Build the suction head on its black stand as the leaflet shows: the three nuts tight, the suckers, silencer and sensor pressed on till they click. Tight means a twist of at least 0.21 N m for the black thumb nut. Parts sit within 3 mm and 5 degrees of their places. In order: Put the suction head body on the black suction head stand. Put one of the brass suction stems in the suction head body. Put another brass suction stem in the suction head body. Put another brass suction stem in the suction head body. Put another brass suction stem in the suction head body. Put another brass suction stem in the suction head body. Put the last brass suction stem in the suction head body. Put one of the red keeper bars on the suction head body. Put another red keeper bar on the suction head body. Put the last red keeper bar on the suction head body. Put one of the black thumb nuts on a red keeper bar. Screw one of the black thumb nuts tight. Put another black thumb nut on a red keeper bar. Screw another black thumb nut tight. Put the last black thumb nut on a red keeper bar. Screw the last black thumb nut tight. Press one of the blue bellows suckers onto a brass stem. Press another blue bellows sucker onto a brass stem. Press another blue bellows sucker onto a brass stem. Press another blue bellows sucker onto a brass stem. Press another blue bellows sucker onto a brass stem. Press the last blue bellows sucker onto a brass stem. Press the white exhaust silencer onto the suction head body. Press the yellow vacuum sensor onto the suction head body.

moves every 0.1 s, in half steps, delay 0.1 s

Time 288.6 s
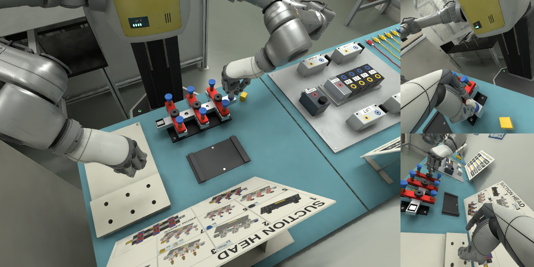C559 R459623304500600500600500492027t514521634i516580635m507547580r489544572e364555354 L527637374496600500600504492003t516463634i518437635m507451568r489453560e599616436

L499506503
L499508503
hold
hold
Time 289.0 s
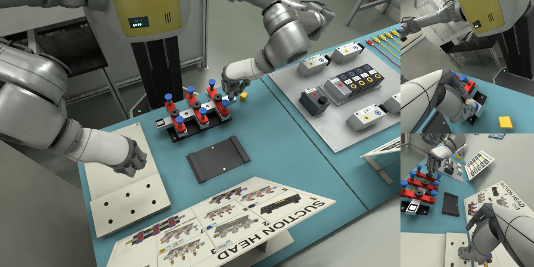C559 R459623304500600500600500492027t514521634i516580635m507547580r489544572e364555354 L527638374496600500600504492003t516463634i518437635m507451568r489453560e599617436

L499496503
L499490503
L499490503
hold
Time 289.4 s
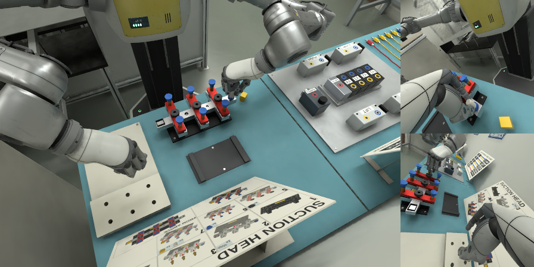C559 R459623304500600500600500492027t514521634i516580635m507547580r489544572e364555354 L527638374496600501600504492003t516463634i518437635m507451568r489453560e599616436

hold
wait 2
Lt502489497i501512496
L501492502t500496499i500504499
Lt500501500i500499500
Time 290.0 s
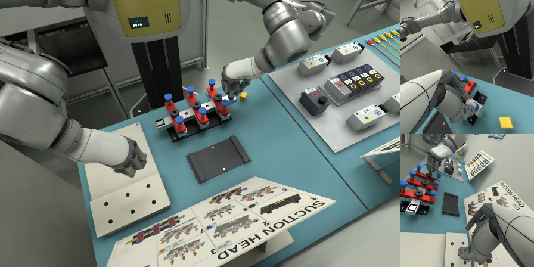C559 R459623304500600500600500492027t514521634i516580635m507547580r489544572e363555354 L527637374496600500600504492004t516464634i517436635m507451568r489453560e599616436

hold
Lt500501500
L499496503t500501500i500500499
L499484503t500503500i500498500
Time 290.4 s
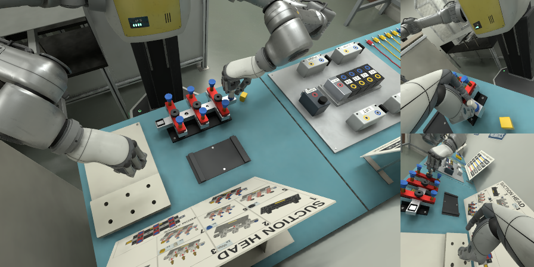C559 R459623304500600500600500492027t514521634i516580635m507547580r489544572e364555354 L527637374496600500600504492006t516465634i518435635m507451568r489453560e599616436

L498472507500502500500t499506500i500492500m500501503r500502503
L496474528494508500500t498510500i499488500m500501505r500503507
L495488552487518500500t498511500i499488500m500501508r500503507
L503510564484526501500i499492500m500501508r500501507
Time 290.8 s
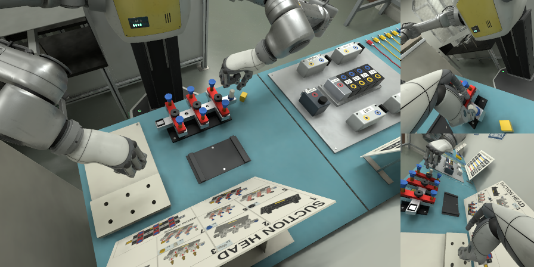C559 R459623304500600500600500492027t514521634i516580635m507547580r489544572e364555354 L527632381496600494598503482023t514476634i517422635m507453574r489456567e601613439

L515526560484530501500t499505500m499500506
L537534537482530502500m499500504r500500503
L554536512482530504500t500501500i500499500
L558540496486526502500
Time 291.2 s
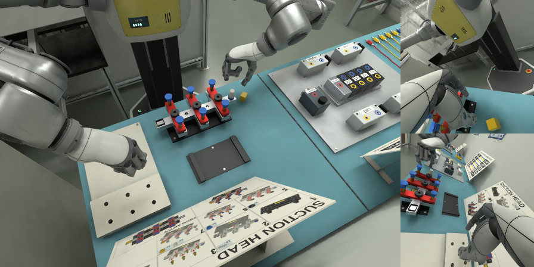C559 R459623304500600500600500492027t514521634i516580635m507547580r489544572e364555354 L536640386491598482592501461027t514479634i516419635m506453579r489456571e603617452

L548540491488520502500m500500501r500500501
L527532493494512500500
L510522499
L500510500
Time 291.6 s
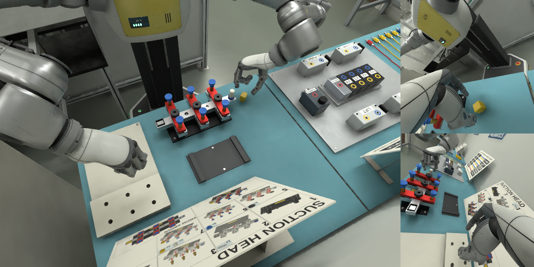C559 R459623304500600500600500492027t514521634i516580635m507547580r489544572e364555354 L541646385489597479589500454027t514479634i517419635m506453580r489456571e603620455

L496502501500500500500
hold
L499498503
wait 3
L498498501500502500500
